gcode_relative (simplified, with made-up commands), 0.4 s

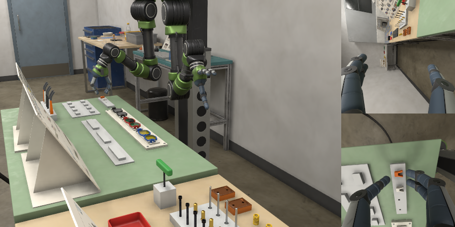R 390 -115 932, 0 0 -100, -100 -3 0, 34, tips 0 -26 146, 12 25 147, -12 25 147. L 162 690 1087, 17 94 -31, -5 -31 -95, 126, tips 0 75 145, 12 -74 147, -12 -74 147. Base. Camera 862 1908 1429, -39 -87 -30, -91 41 -2

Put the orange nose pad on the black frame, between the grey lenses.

T1 G91 G1 X-0.1 Y0.3 Z-17.9 A0.0 B0.0 C-0.5 S33.4
